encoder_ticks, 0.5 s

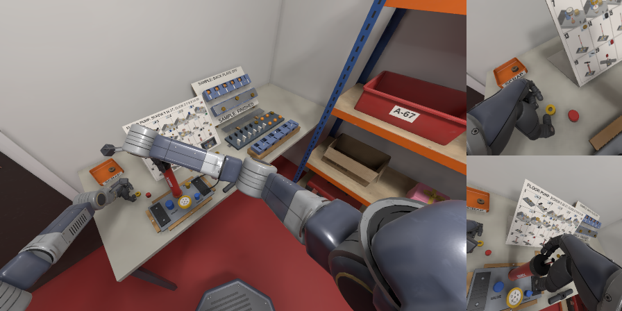R joints -13 64 -54 63 15 -90 63, 584 93 1006, 0 0 -100, 99 -12 0, 52, tips 15 12 125, 24 79 125, 6 80 125, -10 42 60, -22 40 54. L joints 45 55 -91 47 66 -25 27, 647 286 783, 8 -33 -94, -97 -24 0, 20, tips 17 -22 106, 17 -71 107, 7 -43 74, -10 -40 66, -21 -39 60. Torso joints 639. Base. Camera 110 -23 1499, 64 -21 -74, -31 -95 0
1901,2782,1435,2764,2222,1021,2764,52,15,12,125,24,79,125,6,80,125,-10,42,60,-22,40,54,2557,2673,1011,2583,2802,1766,2356,20,17,-22,106,17,-71,107,7,-43,74,-10,-40,66,-21,-39,60,639,0,0,2048

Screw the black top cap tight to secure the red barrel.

2046,2765,1453,2782,2596,1249,2035,50,15,14,125,24,79,125,6,79,125,-10,41,65,-21,39,59,2557,2673,1011,2582,2804,1766,2354,20,17,-23,106,16,-71,107,7,-43,74,-10,-40,65,-21,-39,60,639,0,0,2048
